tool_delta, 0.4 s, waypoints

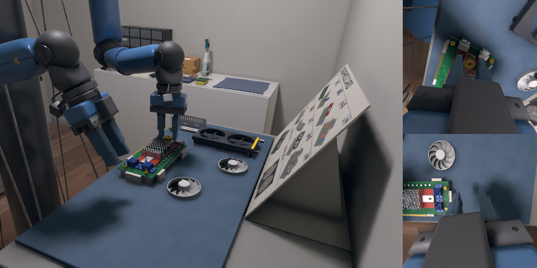R -158 284 512, 46 88 -9, -21 0 -98, 34. L -76 337 743, -1 100 0, 99 1 -12, 29. Base. Camera 1253, 2 41 91, 100 -6 0

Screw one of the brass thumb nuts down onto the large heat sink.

R500500500 L500499500500500500481
